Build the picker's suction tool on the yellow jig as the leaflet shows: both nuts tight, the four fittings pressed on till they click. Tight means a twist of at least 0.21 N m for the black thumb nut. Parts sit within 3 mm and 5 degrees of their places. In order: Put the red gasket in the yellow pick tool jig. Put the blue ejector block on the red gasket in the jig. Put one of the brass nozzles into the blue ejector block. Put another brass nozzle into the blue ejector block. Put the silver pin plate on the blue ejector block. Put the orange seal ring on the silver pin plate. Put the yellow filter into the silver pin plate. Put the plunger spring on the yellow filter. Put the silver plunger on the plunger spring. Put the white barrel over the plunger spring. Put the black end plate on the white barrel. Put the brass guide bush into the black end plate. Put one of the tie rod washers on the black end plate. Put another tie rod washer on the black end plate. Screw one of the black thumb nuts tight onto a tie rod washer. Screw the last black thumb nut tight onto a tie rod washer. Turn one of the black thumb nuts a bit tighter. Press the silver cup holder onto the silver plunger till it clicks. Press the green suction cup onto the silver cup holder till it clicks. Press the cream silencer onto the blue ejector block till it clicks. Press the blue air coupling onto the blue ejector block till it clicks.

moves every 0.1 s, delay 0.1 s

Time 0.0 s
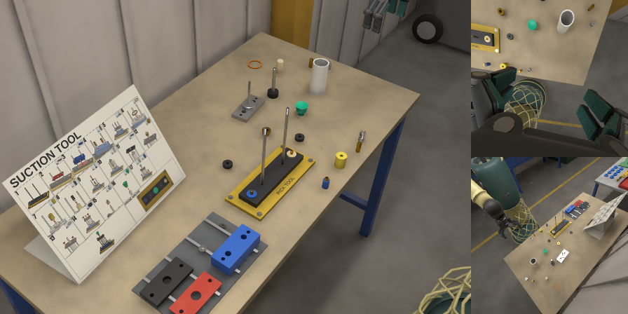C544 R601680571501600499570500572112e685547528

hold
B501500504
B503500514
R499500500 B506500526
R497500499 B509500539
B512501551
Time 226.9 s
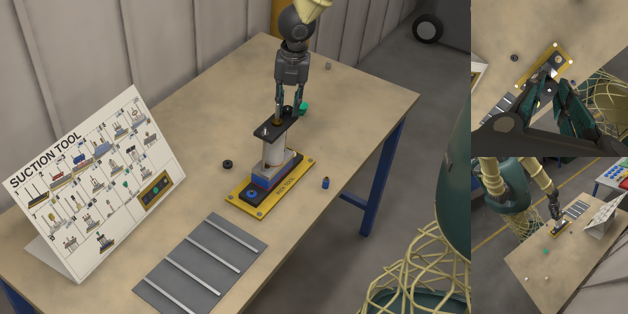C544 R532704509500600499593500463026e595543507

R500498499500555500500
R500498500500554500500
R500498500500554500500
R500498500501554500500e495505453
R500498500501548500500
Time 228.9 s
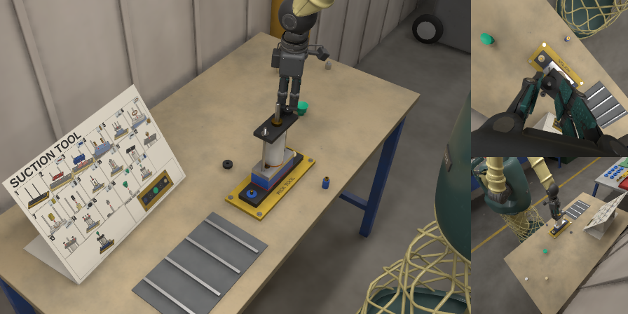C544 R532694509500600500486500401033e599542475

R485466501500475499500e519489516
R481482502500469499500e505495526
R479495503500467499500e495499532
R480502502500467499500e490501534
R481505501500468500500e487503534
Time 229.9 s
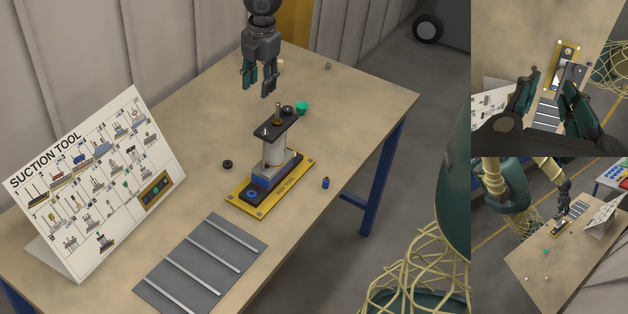C544 R511690511502600500586499450044e593544506

R481515502500467500500
R481517502500468501500
R481519501500468501500
R481522502500468500500e477522531
R481530502500467500500e473527532
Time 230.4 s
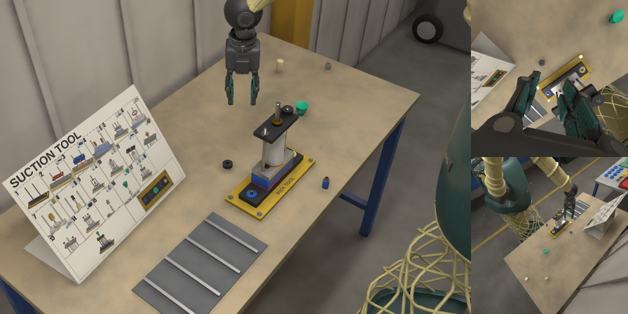C544 R501700512501600501599498510044e581554523

R481538502500469500500
R485549501500474500500
R488558500500480501500e462538512
R494563500500490501500
R498563501
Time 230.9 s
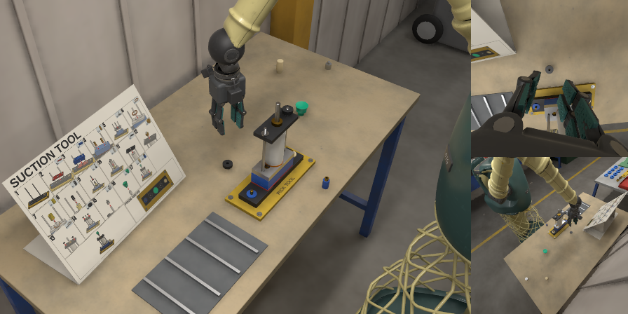C544 R493728513502600501586498551044e561573531

R501556500500500501500
R501548499e474530495
R501533500
R501520501
R501509500
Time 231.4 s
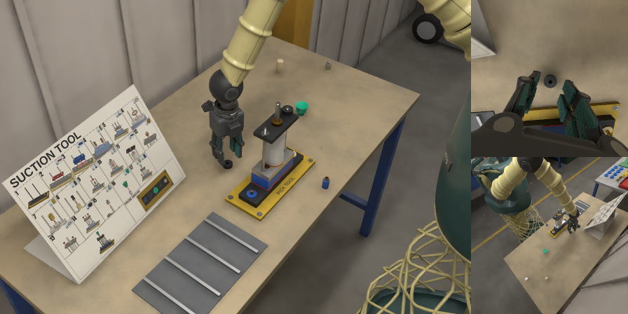C544 R493751514501600500586499551044e549587528

hold
hold
hold
hold
R500500499
hold
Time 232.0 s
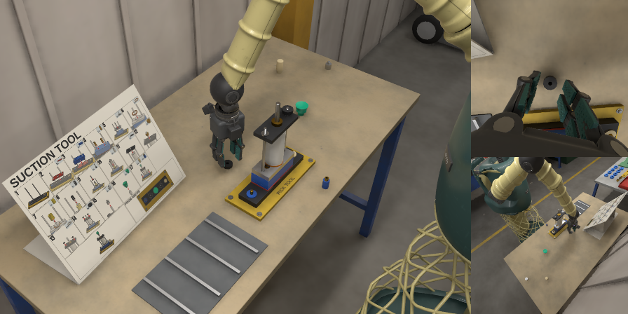C544 R493752513501600500586499551044e549588528

hold
hold
R501508501
R501516501
R500518501
R500514500
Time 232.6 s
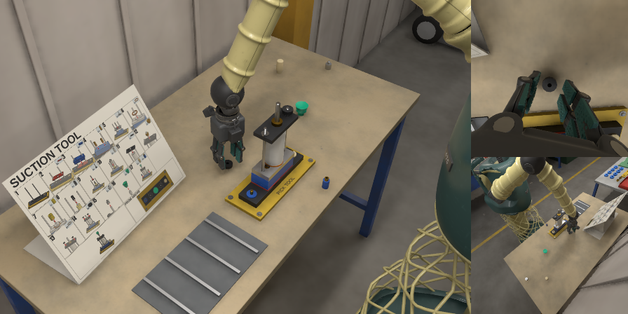C544 R494756514501600500586499551044e546592527

R501508500
R500502500
hold
hold
R500499500500500500460
R500499500500500500460
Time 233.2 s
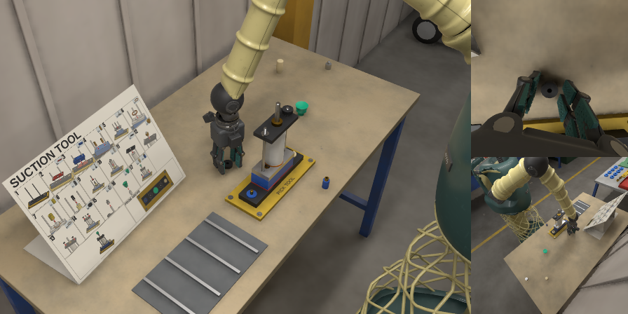C544 R494759514501600500586499551044e545593527

R500500500500500500460
R500500499500500500472
hold
hold
hold
R500490500
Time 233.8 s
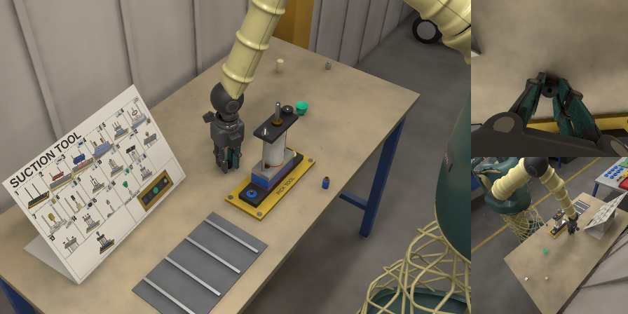C544 R494759514501600500586499551025e545593527

R500477500
R501463500e519475508
R501454499e525470510
R500451499
R501450499
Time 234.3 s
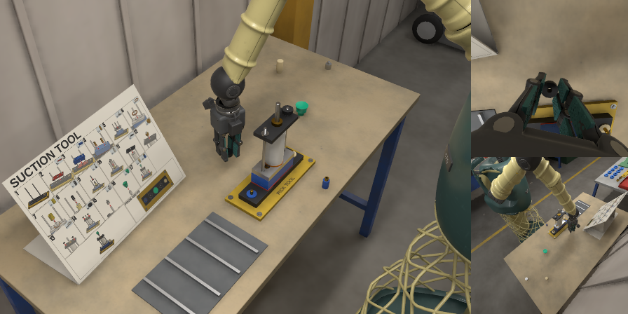C544 R494742514500600501586500551025e556579530

R503450497500498499500
R505450494500496499500e530472507
R509452489500492499500e531474508
R513456485500489499500e531475506
R517462480500486499500e528478504
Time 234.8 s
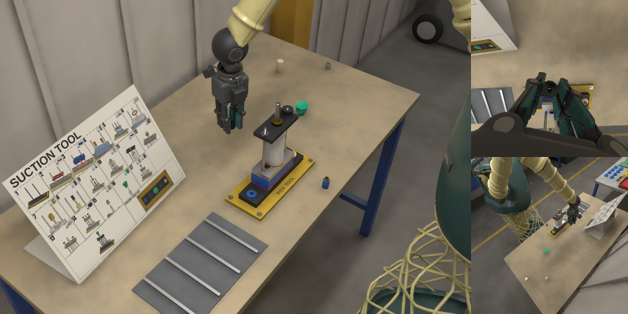C544 R497715510501600501581499559025e572564532

R520466477500484499500e526481504
R521473476500483500500
R521478476499483500500
R521482476499483499500
R520486477500484499500
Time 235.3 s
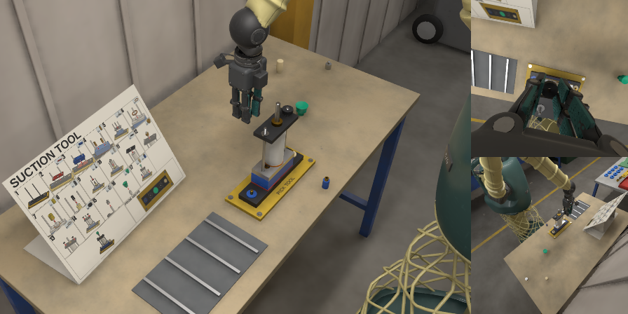C544 R507699498500600501560500580025e585555533

R515495483500488499500
R509504490500492499500
R503505495
R500502499
hold
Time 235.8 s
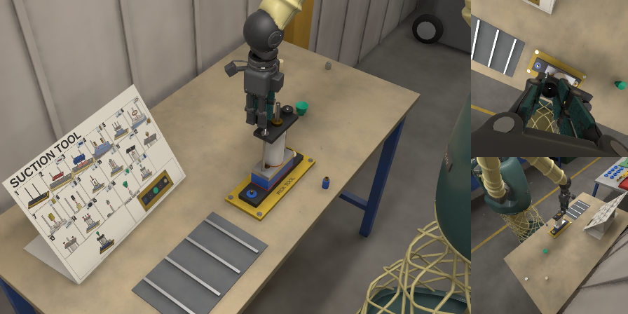C544 R513698492501600501546499589025e586554533

hold
hold
hold
hold
R505502497e501501503
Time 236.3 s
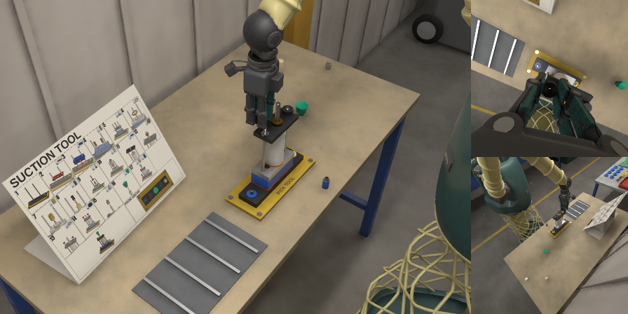C544 R513698492501600501546499589025e586554533

R509503495e501500502
R509503496499500500500e502498499
R507502496e501498498
R504502497e501499499
Re500500499
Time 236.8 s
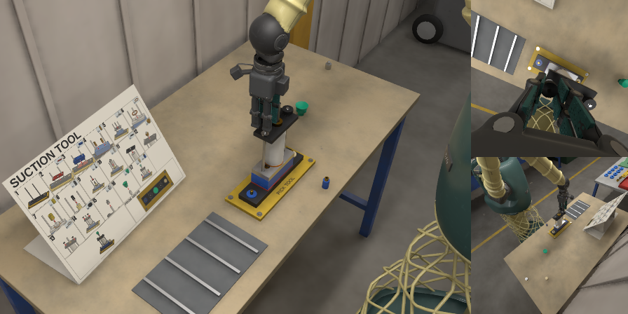C544 R517700490501600500546500589025e586554532

hold
hold
R500500500
R500502500
R500504500
R500505500
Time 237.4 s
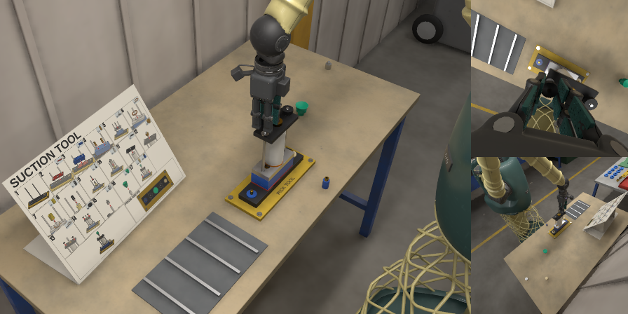C544 R517701490501600500546500589025e586554532

R500505500
R500506500
R500506500
R500505499
R500504499
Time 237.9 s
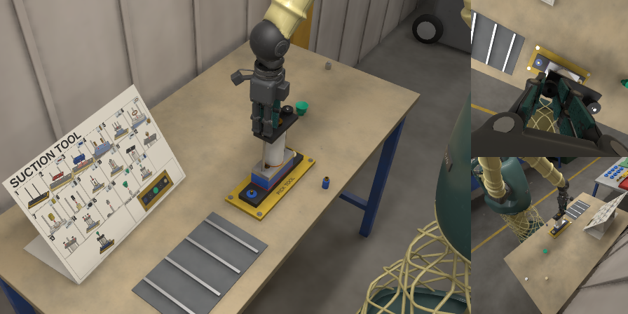C544 R517704490502600500546500589025e584555532

R500502500
R500502500
hold
hold
R500500500
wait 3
R500500500500500500508
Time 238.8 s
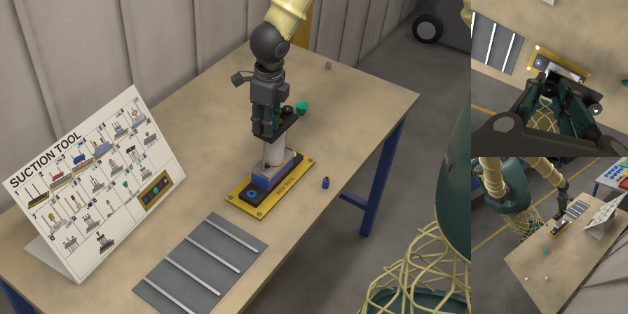C544 R517704490501600500546499589025e583555531

hold
R500500500500509501500
R500501500501531501500
R500502499501550500500e501487455
R500502499501557500500
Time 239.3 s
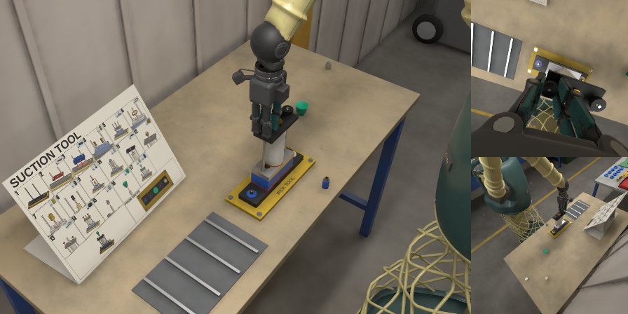C544 R517704490501600500571500571026e584551521

R500501500500558500500
R500501500501558501500e502492449
R499501500501558500500
R499501500501558500500
R499501500501557501500
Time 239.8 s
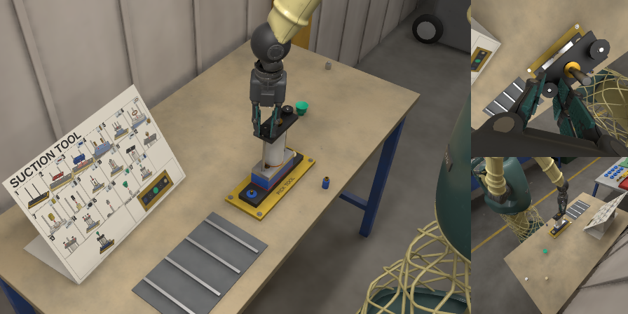C544 R517704490501600499595499469026e585548495

R499500500501557501500e502502449
R499500500501556500500
R499500500501552500500e501506456
R499500500501546501500e501504476
R499500500501530501500e500501493
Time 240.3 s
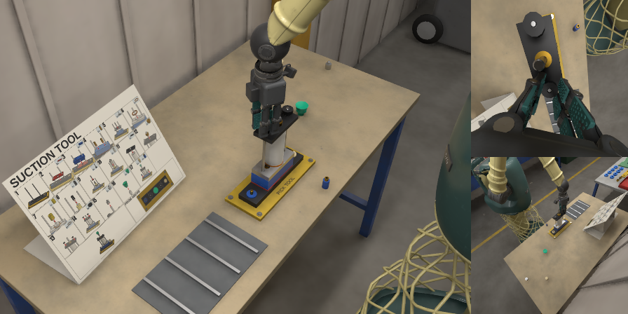C544 R517705490501600500523500403025e586549473

hold
R499500500500502500500
hold
R500500500
hold
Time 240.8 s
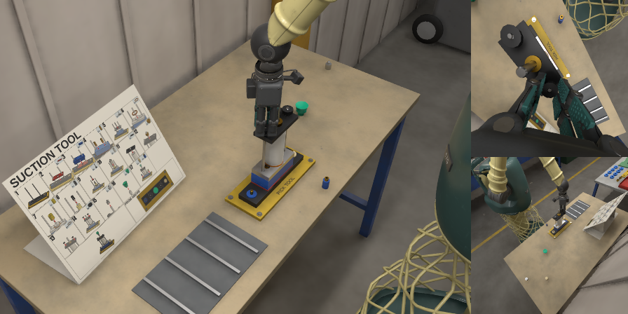C544 R517705490501600500504500400025e586549473

hold
hold
R500500500500500500515
R500500500500500500508
hold
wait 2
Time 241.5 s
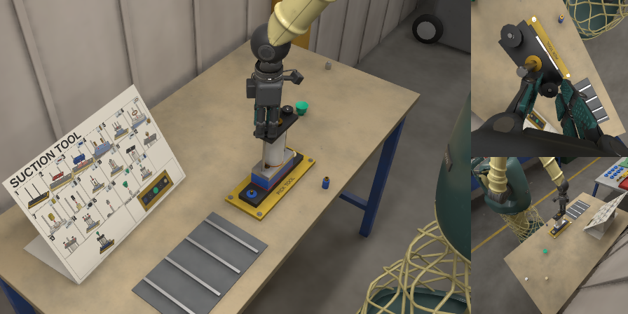C544 R517705490501600500504500400034e586549473

R500500499500485500500
R500500499500462500500
R501500500500449500500e499495543
R501500501500446500500
R500500500500445500500e498499547
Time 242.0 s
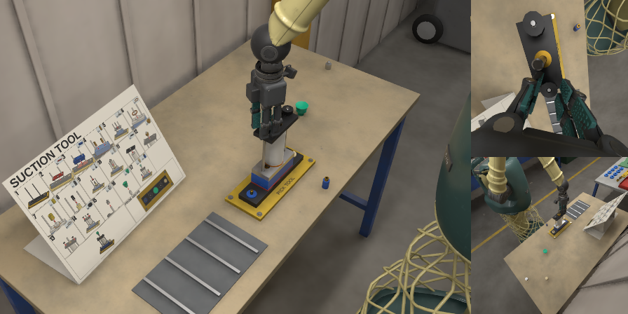C544 R517705490501600500558500419034e585548489

R500500499500445499500
R500500499500445499500e498504547
R500500500500445500500
R500500500500445500500
R501500499500446500500e497511549
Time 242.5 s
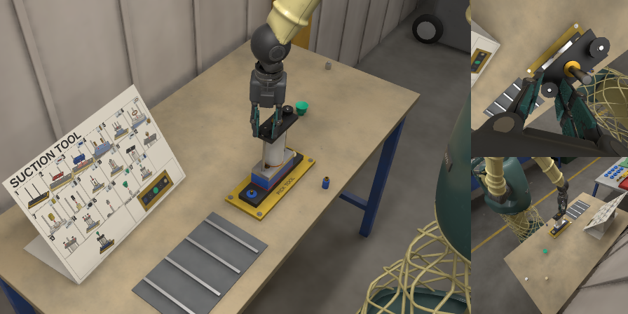C544 R517705490500600500599499511034e584550513

R500500499500446499500
R500500501500445499500
R500500500500445500500e496519549
R501500499500445500500
R501501500500445499500
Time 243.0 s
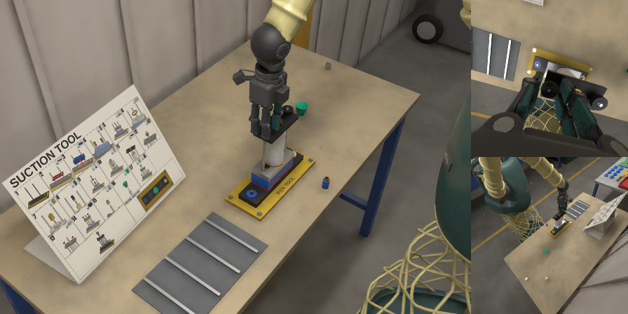C544 R517704490500600500541499591034e583559540

R500501500499446499500e495526543
R500500499499446500500e496528542
R501500499500445500500
R501500499500446500500e496528533
R500500499500445499500
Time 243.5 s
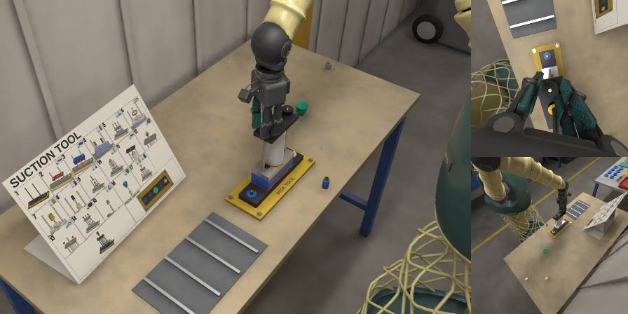C544 R517704490501600500441500581034e580574561

R500501500500445499500e496527528
R500501500499445500500
R500500499499446500500e497524522
R501500499500447500500
R500500499500447500500e497522517
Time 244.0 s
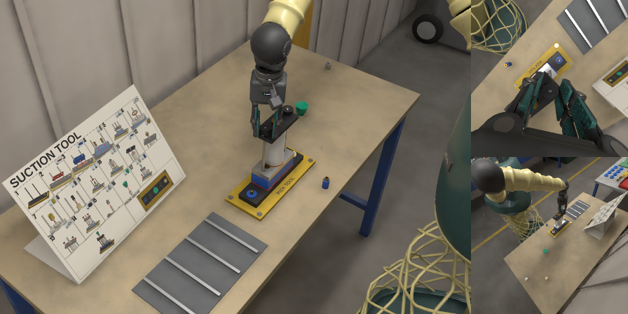C544 R517704490501600500400501491034e578587574

R500500499500448500500
R500500500499448500500e498521515
R500500499499448500500
R501500500500447500500e497519511
R501500499500448500500
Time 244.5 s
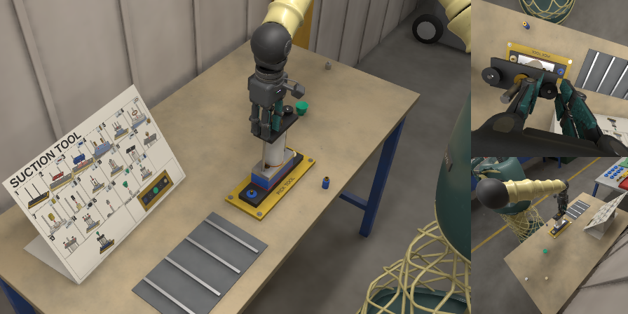C544 R517704490500600500454500411034e577598582

R500500499500455499500e498516510
R500500500500474500500
hold
hold
R500499499500500500490
